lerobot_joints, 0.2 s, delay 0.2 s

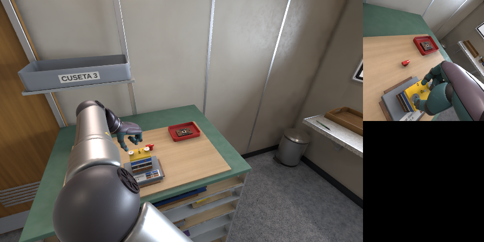R joints -56 38 -51 73 -7 70 75, 596 132 158, 0 0 -100, 51 -86 0, 19, tips 14 23 125, 15 71 125, 6 43 74, -10 40 66, -21 39 60. Torso joints 600. Base. Camera 25 125 626, 79 -29 -55, -34 -94 0
{"j1.pos": -55.7, "j2.pos": 37.6, "j3.pos": -51.0, "j4.pos": 72.8, "j5.pos": -7.4, "j6.pos": 70.0, "j7.pos": 75.5, "grip.pos": 20, "thumb_x.pos": 14.4, "thumb_y.pos": 23.0, "thumb_z.pos": 124.7, "index_x.pos": 15.2, "index_y.pos": 70.8, "index_z.pos": 125.4, "middle_x.pos": 6.3, "middle_y.pos": 43.3, "middle_z.pos": 73.8, "ring_x.pos": -9.7, "ring_y.pos": 39.8, "ring_z.pos": 65.7, "little_x.pos": -21.5, "little_y.pos": 38.8, "little_z.pos": 59.6, "t1.pos": 600.1, "forward.pos": 0.0, "left.pos": 0.0, "turn_left.pos": 0.0}

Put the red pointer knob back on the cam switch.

{"j1.pos": -46.6, "j2.pos": 31.2, "j3.pos": -43.1, "j4.pos": 77.9, "j5.pos": -7.0, "j6.pos": 51.7, "j7.pos": 50.2, "grip.pos": 20, "thumb_x.pos": 14.6, "thumb_y.pos": 23.1, "thumb_z.pos": 124.7, "index_x.pos": 15.7, "index_y.pos": 71.2, "index_z.pos": 125.1, "middle_x.pos": 6.3, "middle_y.pos": 43.3, "middle_z.pos": 73.2, "ring_x.pos": -9.8, "ring_y.pos": 40.0, "ring_z.pos": 65.1, "little_x.pos": -21.0, "little_y.pos": 38.9, "little_z.pos": 59.8, "t1.pos": 600.0, "forward.pos": 0.0, "left.pos": 0.0, "turn_left.pos": 0.0}
